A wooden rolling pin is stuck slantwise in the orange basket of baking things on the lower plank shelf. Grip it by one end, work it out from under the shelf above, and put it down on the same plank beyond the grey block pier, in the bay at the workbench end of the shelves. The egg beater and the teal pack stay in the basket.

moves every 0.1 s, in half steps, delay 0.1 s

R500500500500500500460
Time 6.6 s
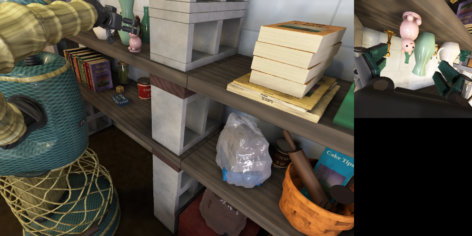C532 R445536491522529593404492526112e420527318

R497500492500500497460
R490498475504500493460
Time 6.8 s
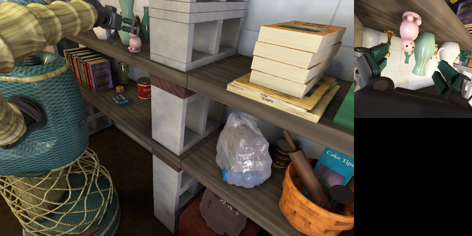C532 R445536491523529593404492526102e420527318

R492502449506502487466
R498510422509504484500
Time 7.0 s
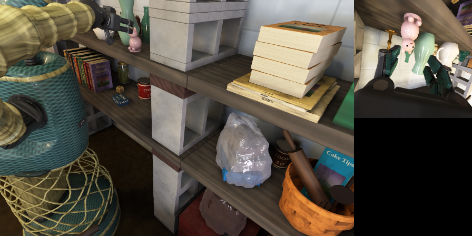C532 R444536488524526594404495526065e418528316

R513520406511506485500
R525528401512508487500
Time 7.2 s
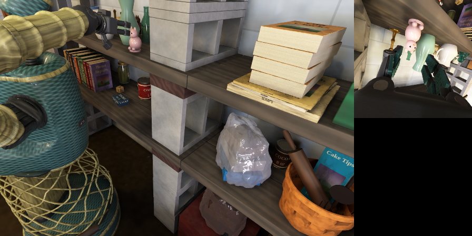C532 R444537478527521594404500528058e412532308

R539534403512508490500
R544536407512510490500
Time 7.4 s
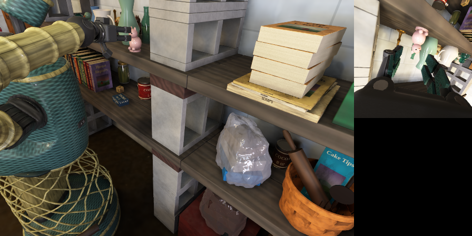C532 R448541467531515594405503531058e405540299

R553540410511512491500
R553538413511512494500
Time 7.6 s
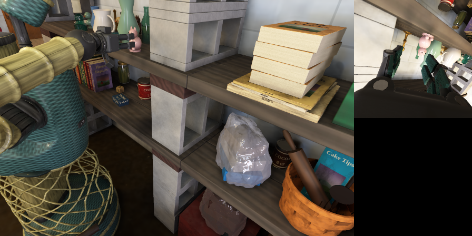C532 R453545457535509593406505534058e400550291

R558540415510514495500
R563540416510514495500
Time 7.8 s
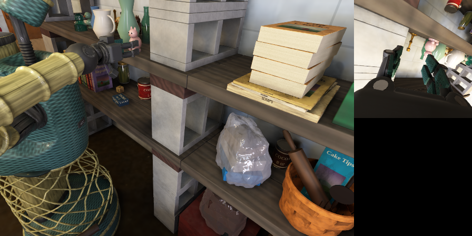C532 R459549448539505592408506539058e395559285

R564540418508514494500
R567540420508514494500
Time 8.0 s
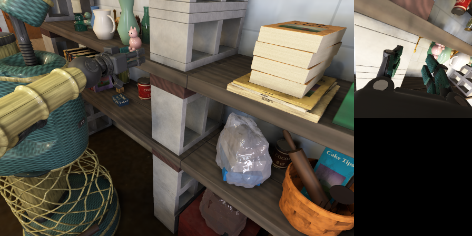C532 R465553439544500590410506543058e391567280

R569542422507514495500
R570542423505514494500
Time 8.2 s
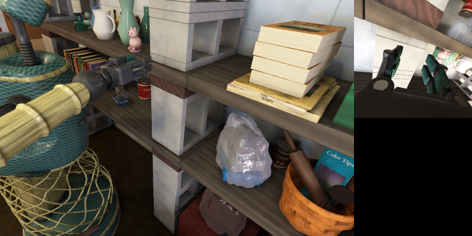C532 R473558430548497588413507548058e387575277

R572542425502514491500
R576542426501514493500
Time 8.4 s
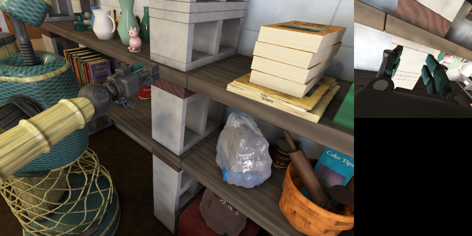C532 R480563422552494585415508553058e384580275

R576542429498514493500
R577542430497514492500
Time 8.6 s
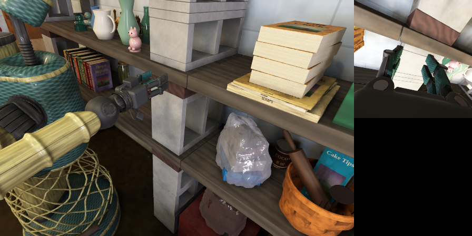C532 R489567414556492582418510557058e381583274

R579542431495514490500
R582544434492512490500
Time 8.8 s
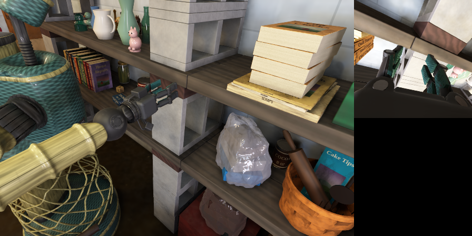C532 R497572407560491580422514560058e380584273

R583542435490512491500
R582540440488512489500
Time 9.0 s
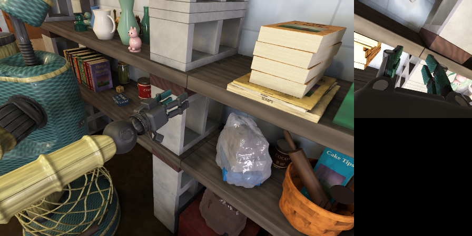C532 R506577399563491578425519563058e381584273

R585544442485510489500
R588544442484510491500
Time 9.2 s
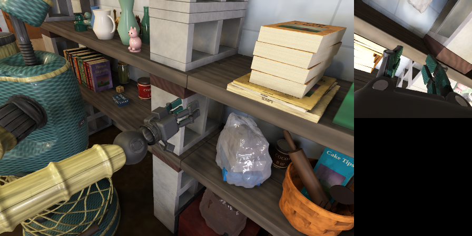C532 R515581393565492575428525565058e383583274

R590540446483508489500
R590542449480508490500
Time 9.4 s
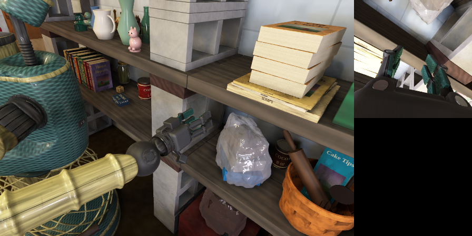C532 R524586387567494574431531565058e386581275

R591542453477508490500
R593542458475506488500
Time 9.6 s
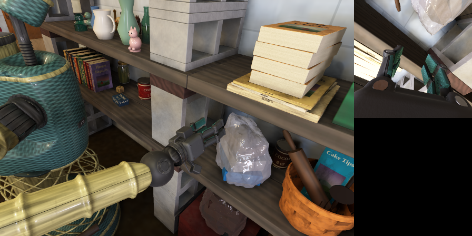C532 R534591381569497573434539564058e391578277

R596540463473504489500e567462534
R600540467471504490500e574460540
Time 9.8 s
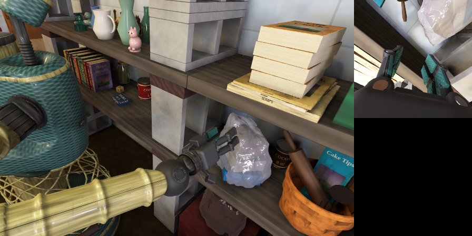C532 R547596375570501572437550560058e401573282

R602540477470502489500e580462546
R604540487467500489500e589464554
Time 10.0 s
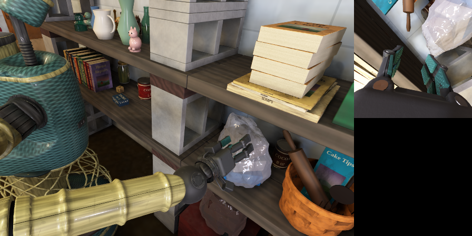C532 R555600373570505571439557556058e405570284

R599534501468498490500
R591526516470496491500
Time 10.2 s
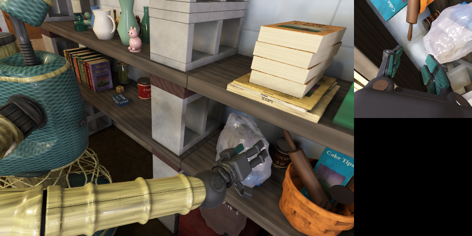C532 R566604371570511571441566547058e415566290

R572518525474496493500
R547508526483498495500
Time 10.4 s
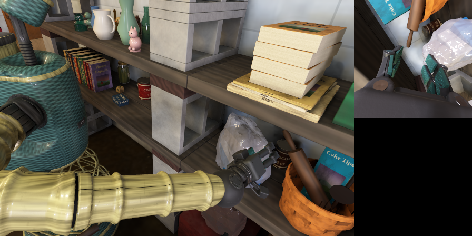C532 R577607374568517571443573537058e428562299

R522502520491498498500
R506498508497500497500
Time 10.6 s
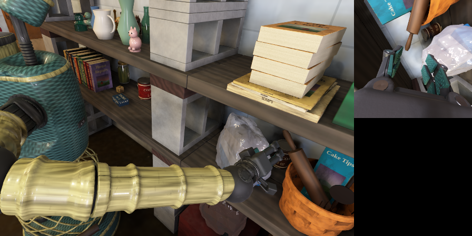C532 R580608376568519571443575534058e430561301

R500498503
hold
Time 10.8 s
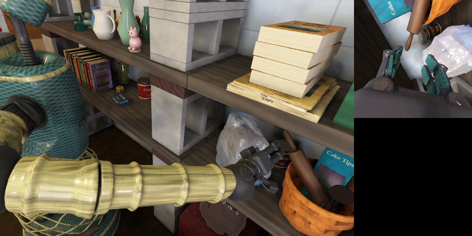C532 R580608376568519571444576534058e431561302

hold
hold
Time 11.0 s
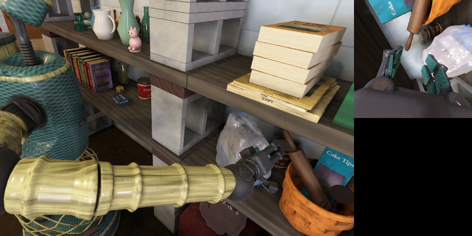C532 R580608376568519571444576534058e431561302

hold
R499498501
R499498501
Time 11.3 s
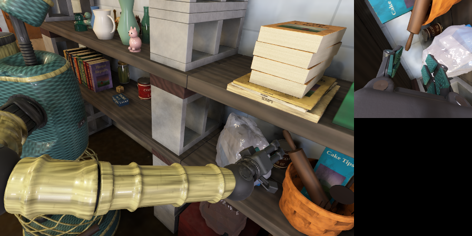C532 R580608376568519571444575534058e431561302

hold
hold
R501500501500500500497
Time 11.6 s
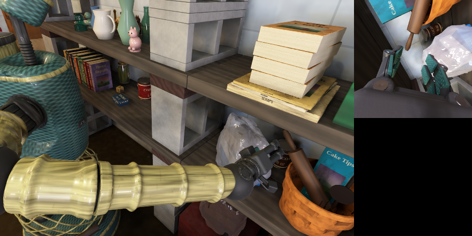C532 R580607376568519571444576534058e431561302

R513500506
R528502514500502500490
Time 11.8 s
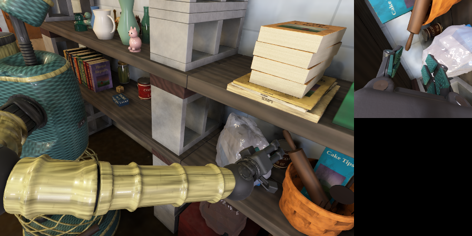C532 R580607376568519571444575534057e431561302

R547506529499506501500
R561510540499508501494
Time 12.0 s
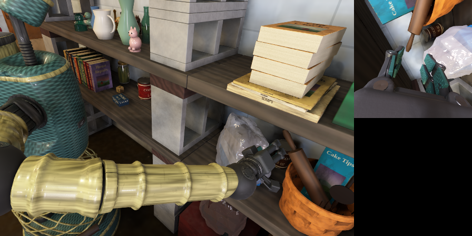C532 R583608378568519570444575534047e433562304

R569510546500506500500
R570512548501504499495
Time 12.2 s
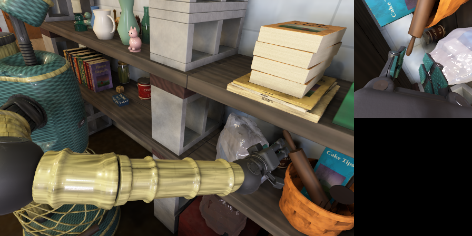C532 R589609382570519569444575535040e439562308

R564512548501504499500
R556512548
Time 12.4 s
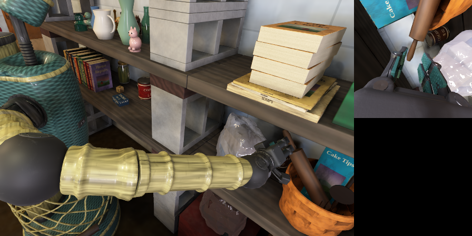C532 R599610388571519568445575537035e449566316

R540508539
R525504526
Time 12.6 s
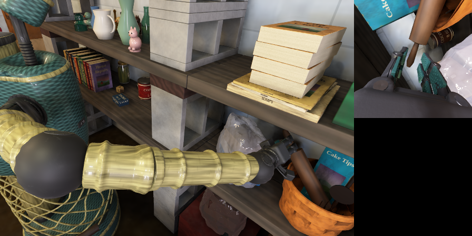C532 R603611391572519567445575537035e452567318

R512502511
R503500506500500500497
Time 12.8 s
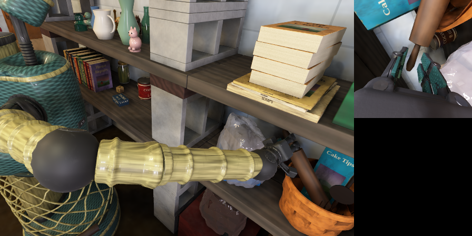C532 R606612394572519567446575537035e454568321

hold
hold
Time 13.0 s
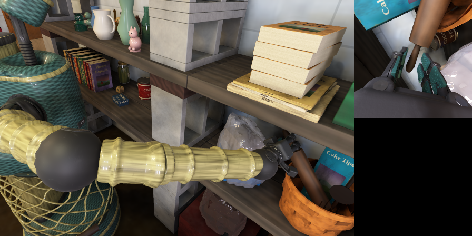C532 R607612395572519567445575537032e455568322

hold
hold
R510502512
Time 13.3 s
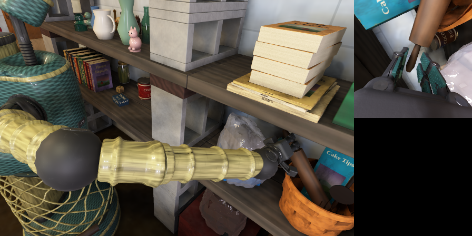C532 R607612395572519567445575537032e455568322

R522504523
R525508526
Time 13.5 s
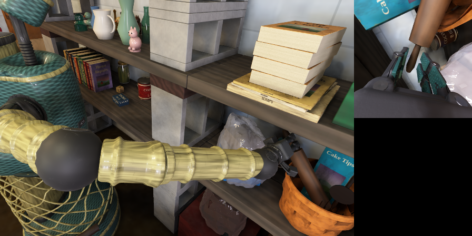C532 R607612395572519567446575537032e456568323

R519506520
R510500509
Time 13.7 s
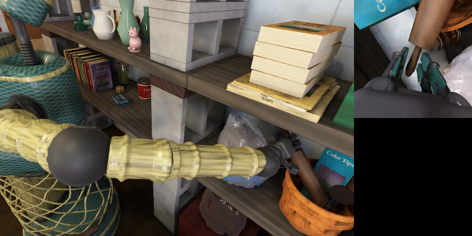C532 R610613398572519567445575537032e459569326

hold
hold
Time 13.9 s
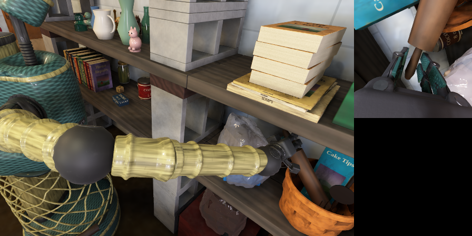C532 R612614399572519567445575537032e460569327

R499500501500500500468
R499500501
